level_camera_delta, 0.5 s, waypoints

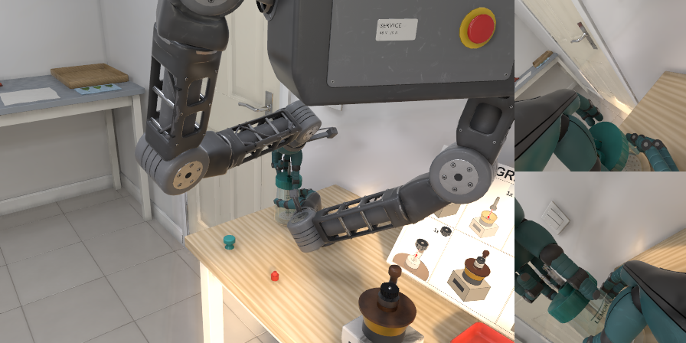R 91 566 1081, -56 24 79, 82 -1 58, 59, tips 15 10 124, 21 83 125, 5 84 125, -13 85 121. L 87 513 1088, 1 100 2, 28 1 -96, 83, tips 15 3 124, 24 -95 126, 6 -96 125, -10 -40 66. Base. Camera 635, 0 41 91, 100 -1 0

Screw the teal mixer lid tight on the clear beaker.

R500500500500500500485t500519498i500489499m500494499r500497500 L498502498499429501501t500500500i500500500m500500500r500499500 B500500500
